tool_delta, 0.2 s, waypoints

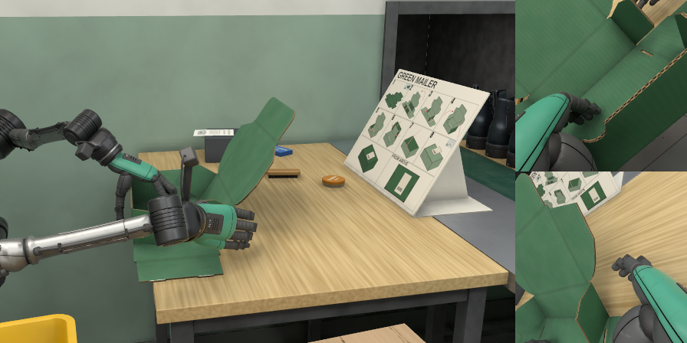R -95 386 1021, -33 26 91, 93 27 26, 96, tips 15 -36 107, 21 130 107, 4 130 109, -13 130 105, -31 125 84. L -238 449 1183, 8 100 1, -99 8 -7, 96, tips 16 8 123, 21 -106 124, 4 -106 125, -12 -106 122, -28 -105 102. Base. Camera 1211, 0 29 96, 100 0 0

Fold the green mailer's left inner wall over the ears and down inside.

R505508533500499499500t500507505i500496503m500497501r500496504l501497504 L499501506497500500499t500500500i500500501m500502501r500501500l500500500 B500500500
